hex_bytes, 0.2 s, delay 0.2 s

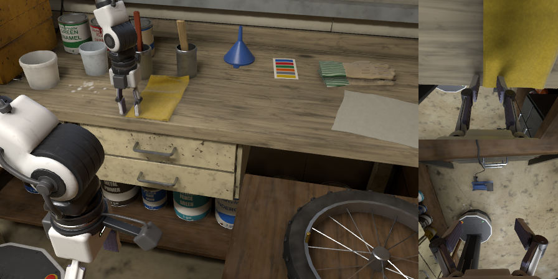R -162 500 340, 0 100 0, -22 0 -98, 96. L -228 601 967, 0 100 0, 98 0 -22, 33. Camera 619, 0 59 81, 100 0 0

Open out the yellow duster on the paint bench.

8008008008008008000007FF82B7F8800800800D34
